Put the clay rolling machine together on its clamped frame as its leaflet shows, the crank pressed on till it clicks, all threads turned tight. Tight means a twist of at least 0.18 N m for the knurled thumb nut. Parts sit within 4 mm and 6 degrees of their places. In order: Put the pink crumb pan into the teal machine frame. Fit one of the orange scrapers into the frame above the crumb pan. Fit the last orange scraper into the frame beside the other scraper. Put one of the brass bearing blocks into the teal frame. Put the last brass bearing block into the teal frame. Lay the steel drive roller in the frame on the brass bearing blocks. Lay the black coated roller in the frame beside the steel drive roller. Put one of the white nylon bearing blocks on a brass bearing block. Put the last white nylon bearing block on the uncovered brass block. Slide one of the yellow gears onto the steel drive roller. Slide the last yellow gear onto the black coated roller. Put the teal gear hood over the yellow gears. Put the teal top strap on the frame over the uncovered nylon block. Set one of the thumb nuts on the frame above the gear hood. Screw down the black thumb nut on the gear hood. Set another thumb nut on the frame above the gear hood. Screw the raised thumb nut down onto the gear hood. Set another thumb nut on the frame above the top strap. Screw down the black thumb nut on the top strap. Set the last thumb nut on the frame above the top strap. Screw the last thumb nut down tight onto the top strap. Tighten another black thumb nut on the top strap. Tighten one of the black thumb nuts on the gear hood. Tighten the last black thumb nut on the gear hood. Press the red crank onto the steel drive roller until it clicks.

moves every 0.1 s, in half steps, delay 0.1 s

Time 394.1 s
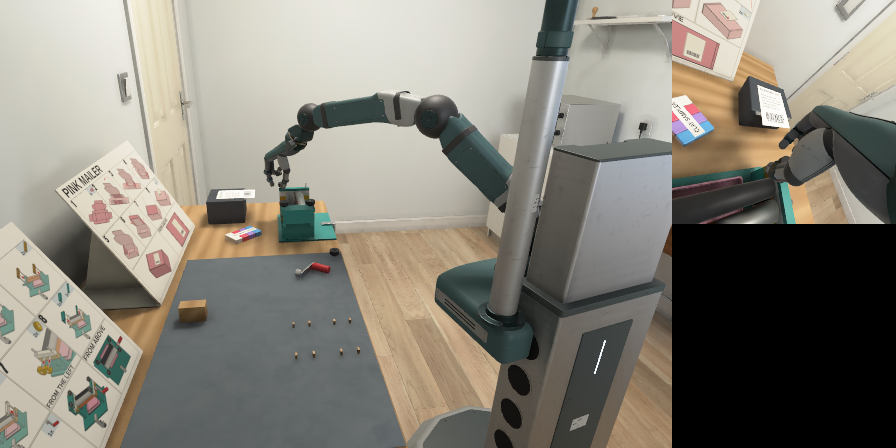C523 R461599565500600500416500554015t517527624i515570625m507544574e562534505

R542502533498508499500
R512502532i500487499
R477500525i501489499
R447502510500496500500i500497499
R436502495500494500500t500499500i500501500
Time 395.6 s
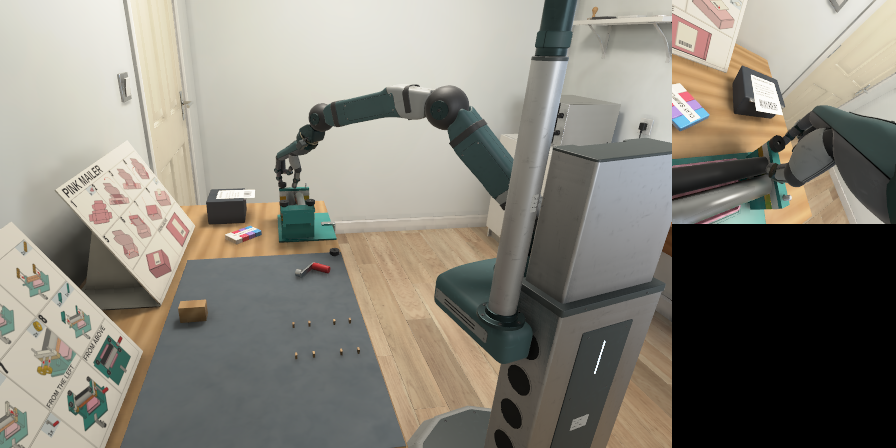C523 R466599569499600500418500557019t515525624i514576626m507544574e565533505

R448502511500496500500i500497500
R436502495500494500500i500501500
R446500479502492501500
R459500470502492501500t505506500
R472500476t508514500
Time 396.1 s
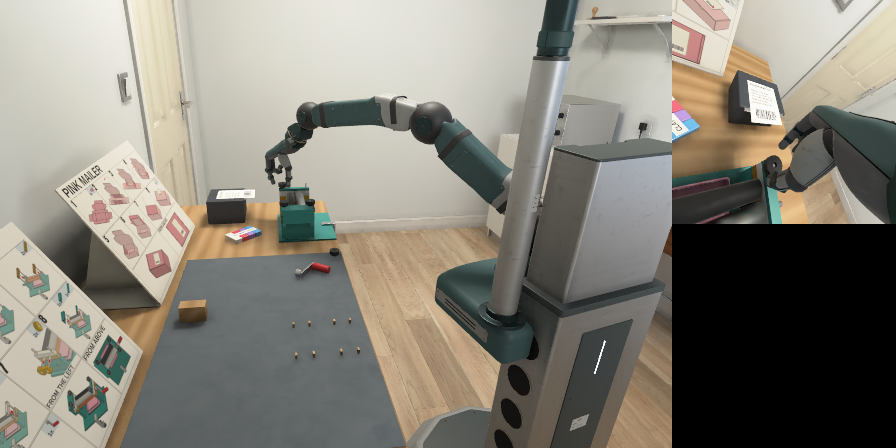C523 R456599570501600500416501554029t509513624i515569625m507544574e556543509

Rt505516499
Rt502507500
R502498501t499500500
hold
hold
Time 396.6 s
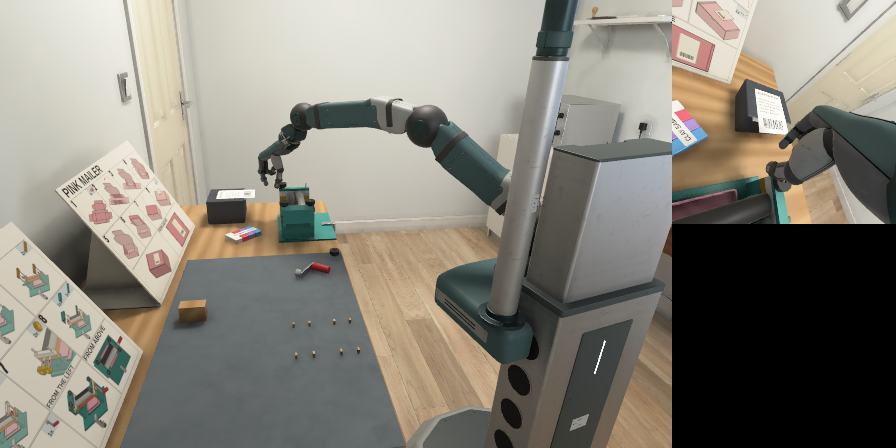C523 R453599567500600500415500553014t517527624i515569625m507544574e554544508

R502498501
Rt500499500
hold
hold
R518500491
R536500484500502500500
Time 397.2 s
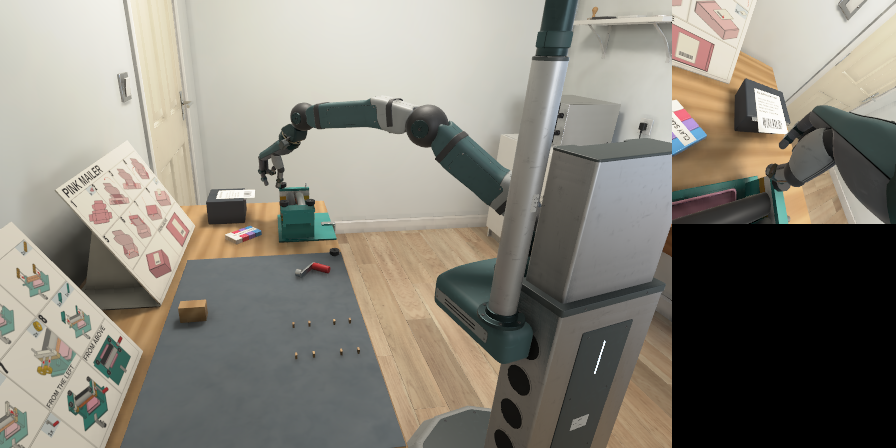C523 R453599567500600500415500553017t515524624i515569625m507544574e554544508

R555498491500504500500
R564500505500506500500
R554502521500508500500
R540502532498508499500i500493499
R511502534i501487499
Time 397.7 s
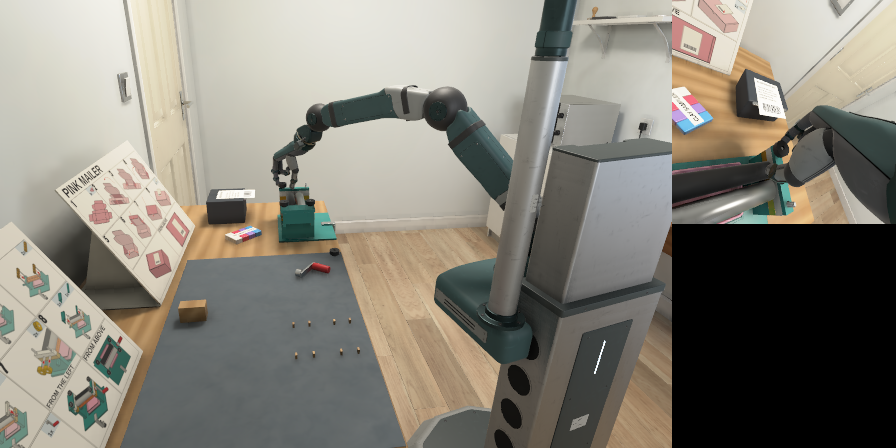C523 R465599567499600501417499556022t515524624i515580626m507544574e564533505

R476500524i501489499
R447502510500496500500i500498500
R438502495500492500500
R446500479500492500500i500503500
R460500468500492500500
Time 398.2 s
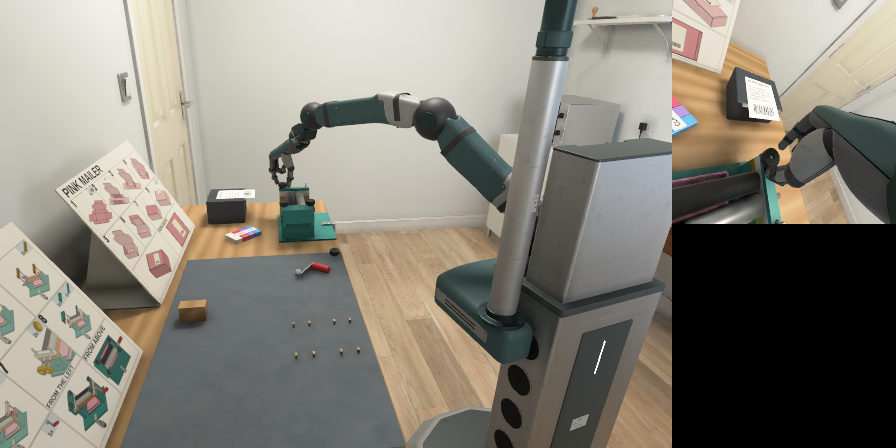C523 R457599571501600500416501555025t509515625i515568625m507544574e556543509

R488502468t508514499i500501500
R524502478t505516498
R553498490499504502500t501506499
R565498506499508502500t499500500
R556500522500508500500
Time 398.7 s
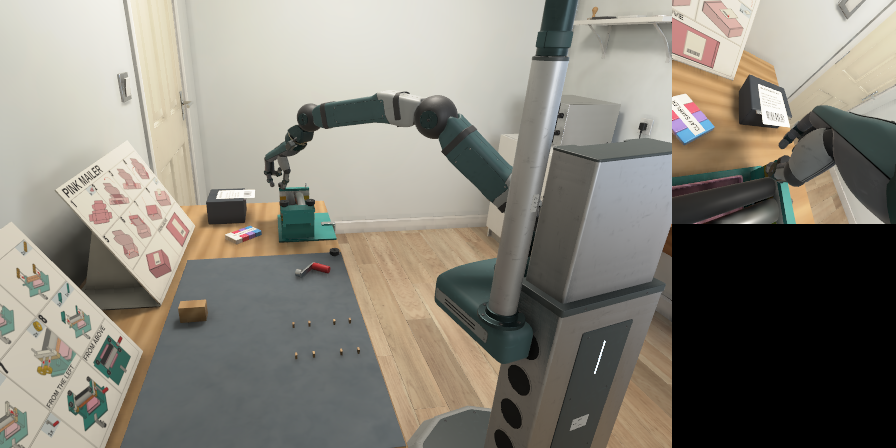C523 R461599565500600500416500554015t516527624i516570626m507544574e562535505

R540502532500508500500
R512502532i500487499
R476500524i500489498
R448502511499496497500t500499500i500497499
R436502495501492498500i500501500
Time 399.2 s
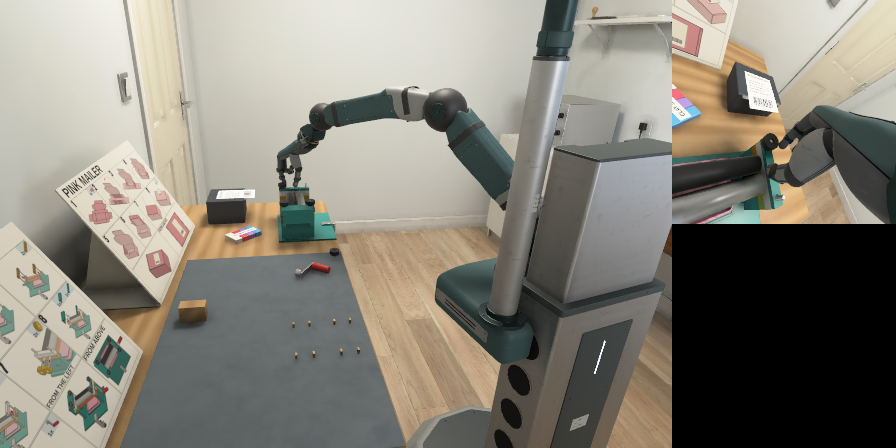C523 R465599571499600500418499558016t515525624i515568625m507544574e563536507

R446500479500492500500
R462500469499494502500
R488502468501496503500t508514499i500501500
R522502477t506516499
R553496491500502500500t502507500
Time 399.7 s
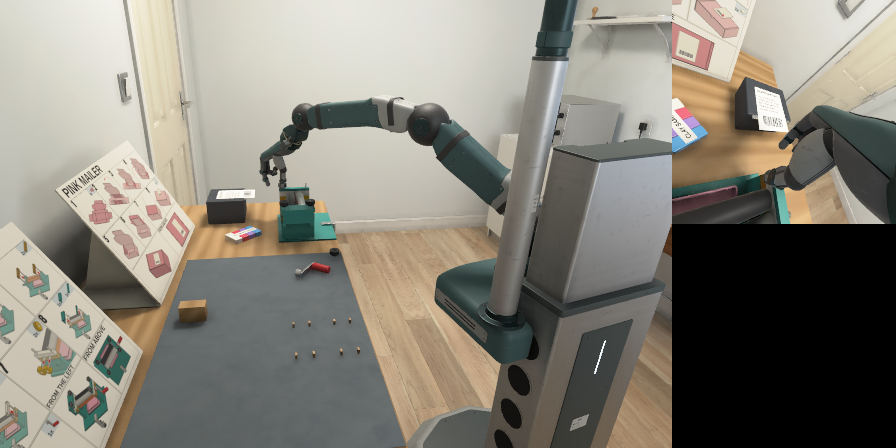C523 R455600566500600500415500553018t515523624i515569625m507544574e558540507

R565498506500506500500t499500500
R556500522500508500500
R540502532498508499500
R512502532i500487499
R476500524i500490499
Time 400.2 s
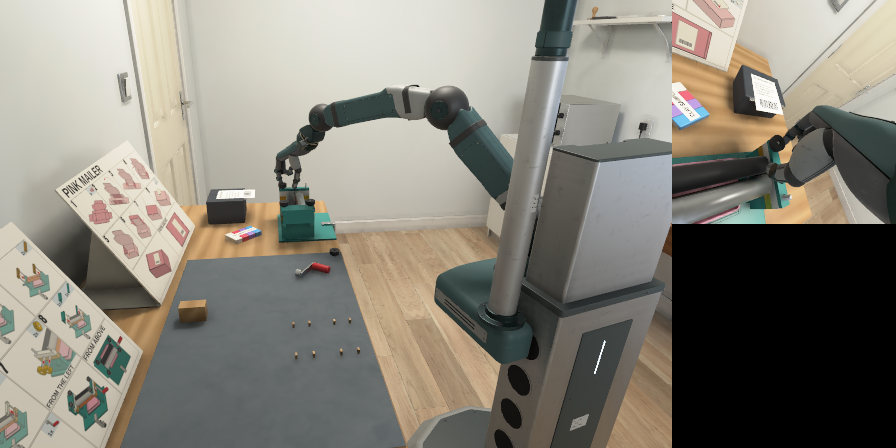C523 R467599569500600500418499557019t516525624i515576626m507544574e565533506

R447502510500496500500i500498500
R438502495500494500500i500501500
R446500479500492500500
R462500469500494500500t505506500
R489502466501496503500t509514500
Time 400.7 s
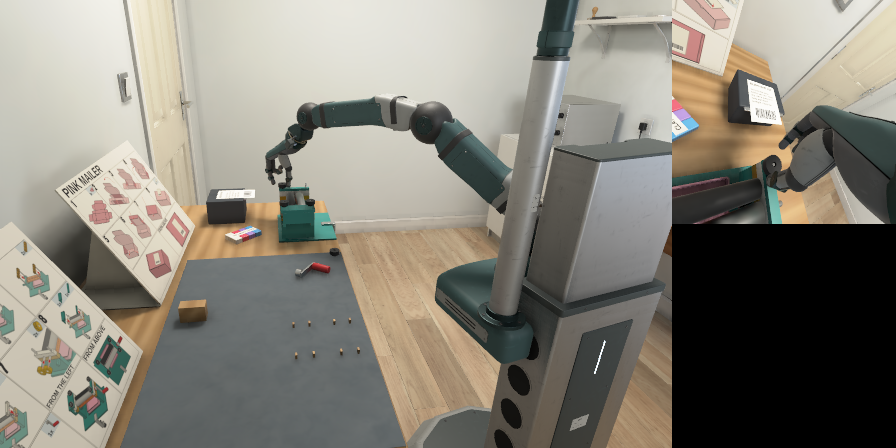C523 R455599569501600500416501554030t509511625i515569625m507544574e555544509

R523502475t507517499
R553498491500504500500t502507499
R565498506500506500500t499500500
R555500524500508500500
R540500532498508499500
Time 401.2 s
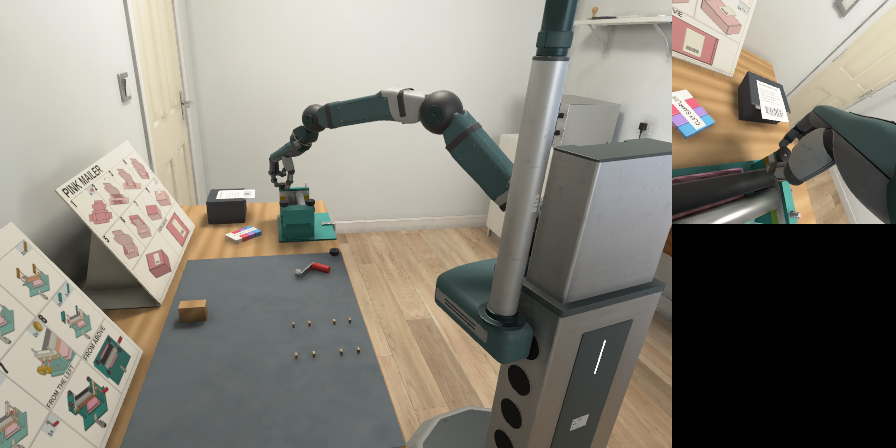C523 R462599566499600500416499555017t517527624i515575626m507544574e562535505

R507502528t499498500i500488499
R473502516t499497500
R463502498501496498500i500500499
R474500485500494500500t500498500i500502500
R487498485i500503500
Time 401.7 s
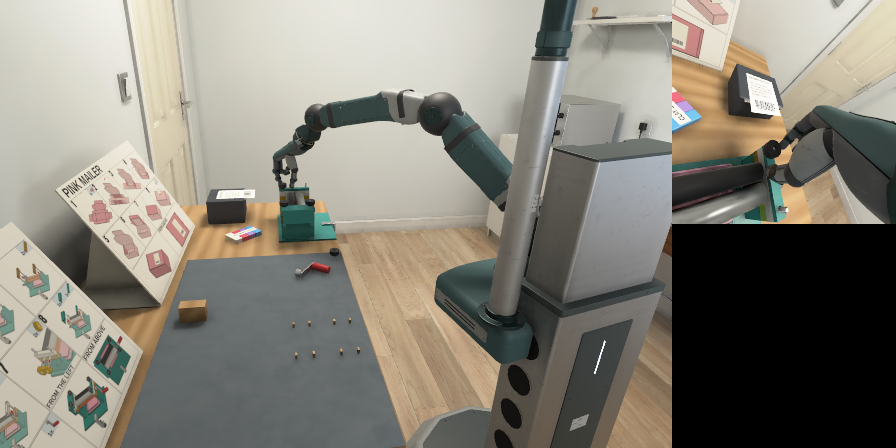C523 R461600570500600500417500556018t515523624i515569625m507544574e560538507

hold
hold
hold
R500498500
hold
R500486500
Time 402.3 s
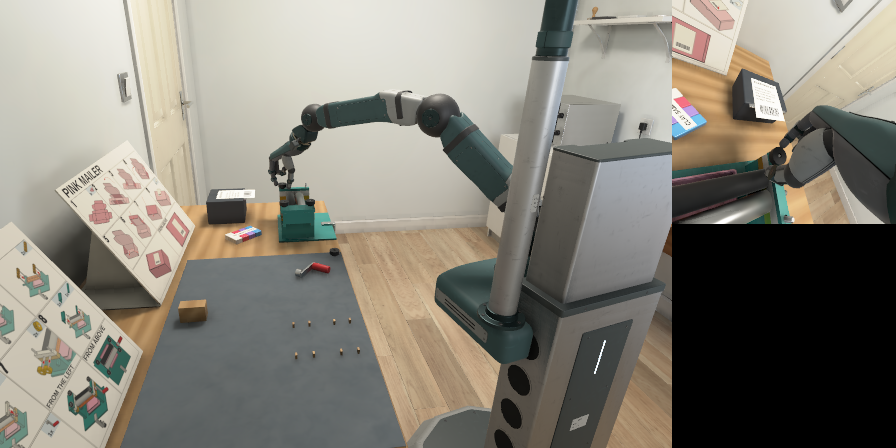C523 R460600569500600500417500555020t515522624i515571625m507544574e560538507

R500462500
R500444500
R500440500
R500454500
R500476500
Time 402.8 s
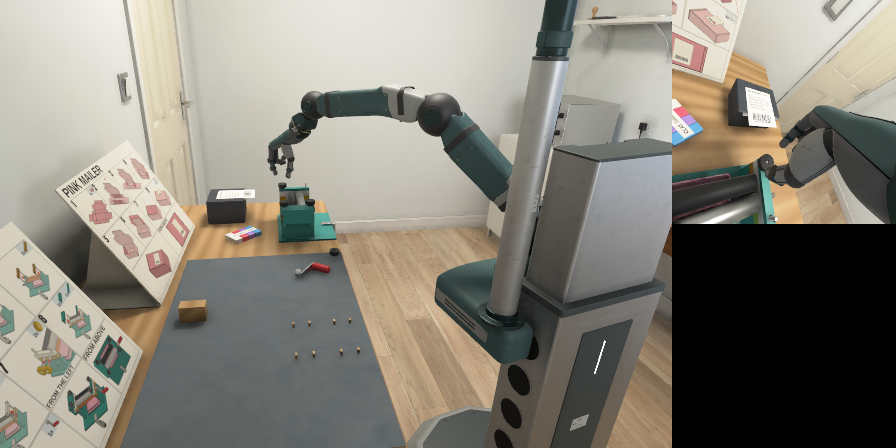C523 R460590569500600500417500555020t515522624i515571625m507544574e560537507

hold
hold
R509502458500494500500t500495500i500505500
R519500416502490501500
R526496397502488501500
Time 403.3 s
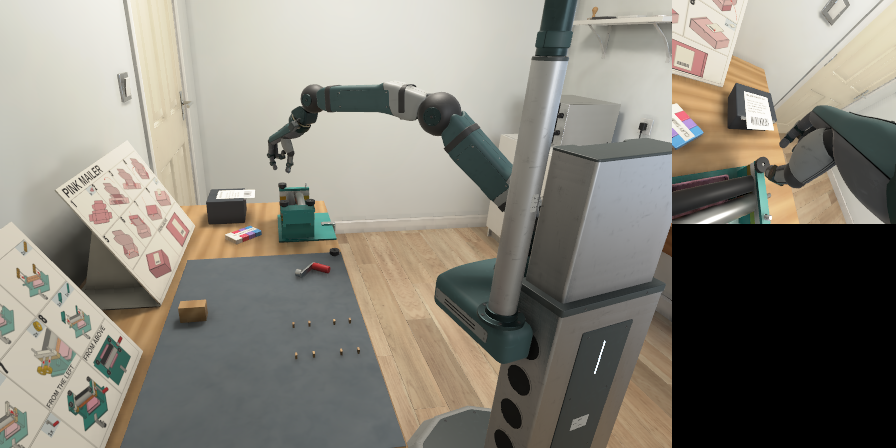C523 R461587563500600500415500553023t515521624i515574625m507544574e564531502

R529498401500488500500
R534502403500488500500
R541498402500488500500
R549498406500488500500
R550500411500490500500
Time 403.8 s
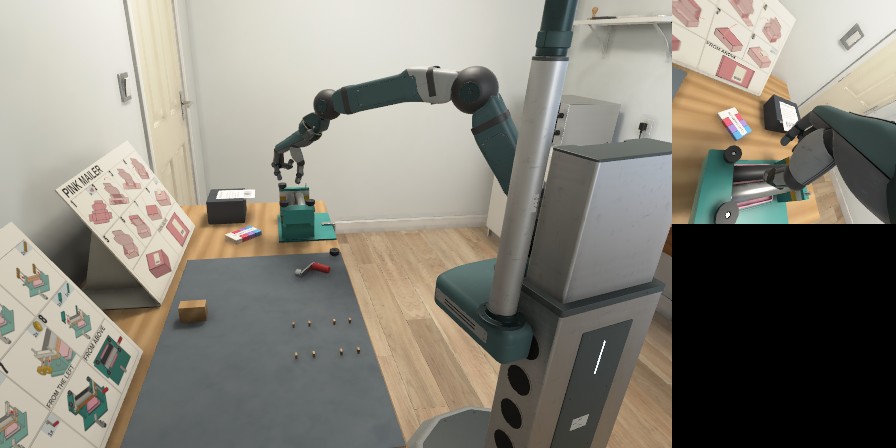C523 R469587539499600501410498544027t515518624i515576625m507544574e576521491

R554504413500490500500
R560510415500490500500
R561528422500490500500
R559544430498492499500
R555560440498492499500
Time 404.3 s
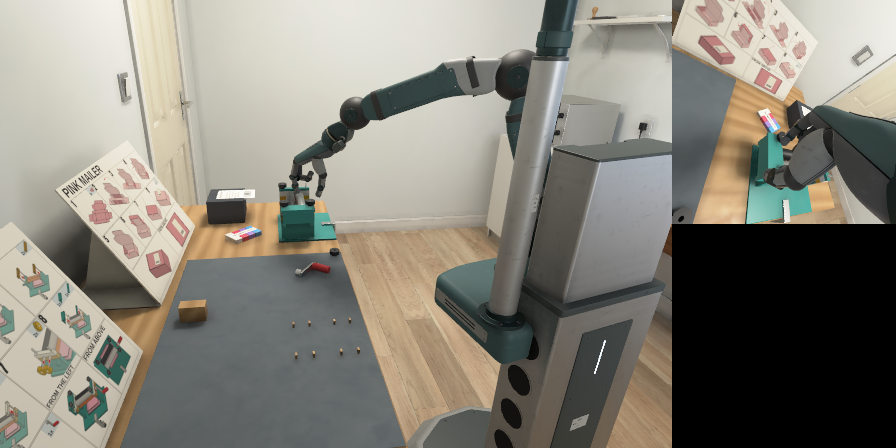C523 R485590517497600502406497535027t515518624i515576625m507544574e594513480

R552568445500492500500
R553572448500492500500
R549568452500494500500
R532546469498496499500
R514520484
